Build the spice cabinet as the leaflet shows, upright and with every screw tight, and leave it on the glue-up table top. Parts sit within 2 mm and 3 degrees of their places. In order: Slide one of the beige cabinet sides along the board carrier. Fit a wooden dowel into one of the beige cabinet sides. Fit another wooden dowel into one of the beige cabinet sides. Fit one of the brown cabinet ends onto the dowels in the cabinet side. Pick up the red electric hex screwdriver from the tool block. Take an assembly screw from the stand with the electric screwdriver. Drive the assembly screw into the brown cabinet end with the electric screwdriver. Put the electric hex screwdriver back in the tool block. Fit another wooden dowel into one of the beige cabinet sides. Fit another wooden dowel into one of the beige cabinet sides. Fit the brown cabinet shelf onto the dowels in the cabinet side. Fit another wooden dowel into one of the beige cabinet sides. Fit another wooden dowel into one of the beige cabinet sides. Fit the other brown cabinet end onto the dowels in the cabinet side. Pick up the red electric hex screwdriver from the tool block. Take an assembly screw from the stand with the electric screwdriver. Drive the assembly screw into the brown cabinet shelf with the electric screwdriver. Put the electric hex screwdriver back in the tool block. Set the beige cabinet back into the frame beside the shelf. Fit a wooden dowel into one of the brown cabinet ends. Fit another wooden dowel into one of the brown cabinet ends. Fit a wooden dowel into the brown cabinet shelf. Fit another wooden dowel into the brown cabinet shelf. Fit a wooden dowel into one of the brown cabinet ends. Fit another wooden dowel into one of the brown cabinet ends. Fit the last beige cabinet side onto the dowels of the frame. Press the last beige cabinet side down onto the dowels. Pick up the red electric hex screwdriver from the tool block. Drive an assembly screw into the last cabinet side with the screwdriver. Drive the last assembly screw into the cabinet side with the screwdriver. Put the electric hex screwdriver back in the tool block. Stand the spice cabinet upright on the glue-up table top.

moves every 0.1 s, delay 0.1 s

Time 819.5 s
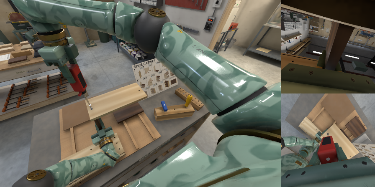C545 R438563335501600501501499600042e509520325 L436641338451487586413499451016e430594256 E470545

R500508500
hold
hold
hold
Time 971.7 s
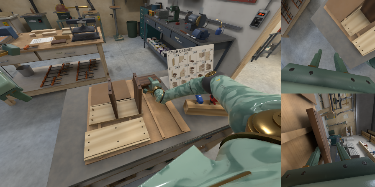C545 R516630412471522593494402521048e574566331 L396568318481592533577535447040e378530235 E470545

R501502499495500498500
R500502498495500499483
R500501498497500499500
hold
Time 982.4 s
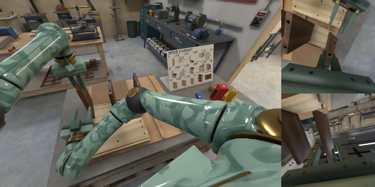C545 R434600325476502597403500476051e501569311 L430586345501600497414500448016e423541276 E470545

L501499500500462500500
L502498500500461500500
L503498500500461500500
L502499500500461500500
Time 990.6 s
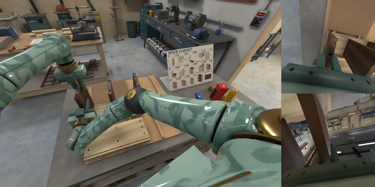C545 R427606345475499597403500475016e499568311 L426593348499600500597501525016e423538276 E470545

R500513500 L501513500
R500514500 L501514500
R500515500 L501515500
R500517500 L501516501
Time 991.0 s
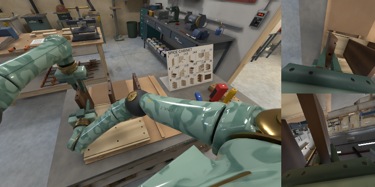C545 R426608345475499597403500475016e499570311 L426594349499600500597501525016e423539277 E470545

R500518500e501513493 L501518501
R500519500e502515492 L501519501
R500519500e501514492 L501519501
R498502503500500500500e499498500 L498502503
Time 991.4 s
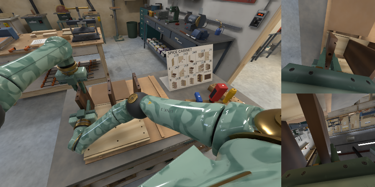C544 R426609346475499597403500475016e499572310 L425595349499600501597501525016e423540277 E470545

Re499497501
R498502502500500500500 L498502502500500500500
hold
hold
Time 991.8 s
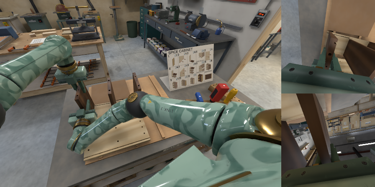C545 R426609345475500597403500475016e500571310 L426595349500600500597501525016e425539276 E470545

hold
R500500500 L500501500
R500499500499499499524 L500500501500500500524
R500498500
hold
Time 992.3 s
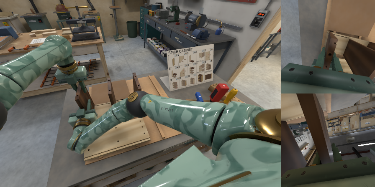C545 R426608345474501597403501474040e501571310 L426595349500600500597500525040e426539276 E470545

hold
R501500498 L500498499
R503500491 L500492499
R505500483 L500484499
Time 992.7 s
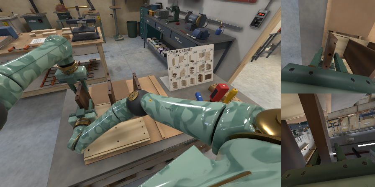C545 R427608344474501597403501474040e501571310 L426593349500600500597500525040e426539276 E470545

R507500473 L499473497501502501500
R509500465 L496467495502504502500
R510498463 L490471487504511504500
R509495465 L485478480506519505500
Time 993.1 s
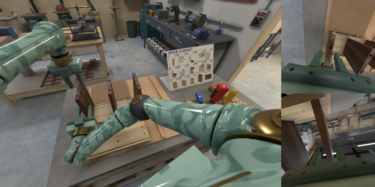C545 R430608331474501597403500474040e504577309 L424582347496600503598503517040e417533273 E470545

R509484470 L480486474507523507500
R509469476e508507501 L479493473508525508500
R509465484e508505503 L479504472507526509500
R506471489e507507500 L479515472507526510500
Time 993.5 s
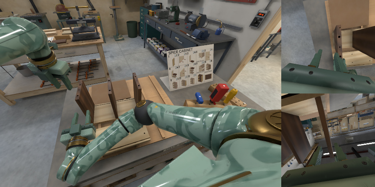C545 R434598321474501596404500474040e507582309 L415579336488598517597515483040e395533260 E470545

R503483494e505507498 L479526473506525511500
L480532475505524511500
R501498499 L484531479504520509500
L489524484503515507500
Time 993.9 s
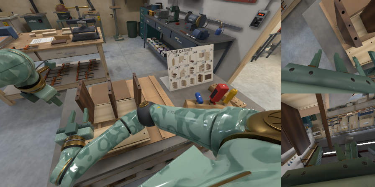C545 R435593319474501597403500474040e509583308 L407591326482594530583531453040e383544245 E470545

L494514490502509504500
hold
hold
L500500500500500500500
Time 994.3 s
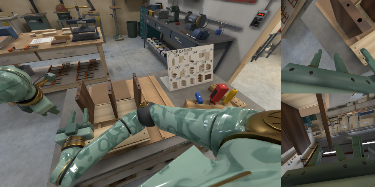C545 R435593319474501597403500474040e509584308 L405595323481592533577535447040e381547241 E470545

L500500500
hold
R500497500e502502498 L500496500e500493501
R500490500e506502493 L500489500e501487500
R501482499e509498489 L501481499e502482499
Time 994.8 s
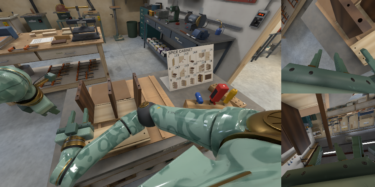C545 R435593319474501597403500474040e509584308 L405594323481592534577535447040e381547241 E470545

R501476498e510493488 L502475499e503478498
R501473498e509490488 L501473499e503476499
R500475499e507488490 L500476500e503477499
R500478500e506488491 L500478500e503479499
